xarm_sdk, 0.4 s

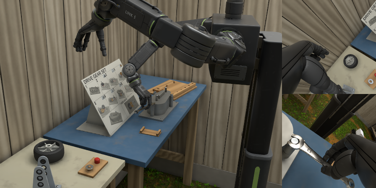R 422 -189 93, 0 1 -100, -92 39 1, 9, tips 11 28 104, 19 50 105, 5 49 106, -9 36 47, -18 35 42. L 512 320 503, 0 0 -100, -90 43 0, 81, tips 13 10 103, 18 -89 104, 3 -90 105, -11 -90 102, -24 -88 86. Base. Camera 148 1357 782, 18 -91 -37, -98 -20 2
right.set_servo_cartesian([422.2, -189.5, 93.1, 179.6, 0.4, -112.8])
right.set_gripper_position(90)
right.move_thumb(11.3, 28.4, 104.2)
right.move_index(18.9, 49.6, 104.9)
right.move_middle(5.0, 49.4, 105.6)
right.move_ring(-8.7, 35.9, 46.9)
right.move_little(-18.3, 35.2, 42.4)
left.set_servo_cartesian([512.2, 320.5, 503.1, -179.9, -0.3, -115.5])
left.set_gripper_position(850)
left.move_thumb(12.7, 10.3, 103.3)
left.move_index(17.7, -89.1, 104.2)
left.move_middle(3.3, -89.6, 105.2)
left.move_ring(-10.5, -90.1, 102.1)
left.move_little(-23.7, -87.9, 85.7)
base.move(0.0, 0.0, 0.0)

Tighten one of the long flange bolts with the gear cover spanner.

right.set_servo_cartesian([440.0, -200.3, 93.2, 179.5, 0.7, -127.8])
right.set_gripper_position(0)
right.move_thumb(14.1, 44.4, 99.1)
right.move_index(18.1, 40.8, 101.8)
right.move_middle(4.6, 40.7, 101.7)
right.move_ring(-9.0, 35.2, 47.5)
right.move_little(-18.0, 35.2, 42.3)
left.set_servo_cartesian([512.2, 320.2, 503.0, -180.0, -0.2, -115.5])
base.move(0.0, 0.1, 0.0)
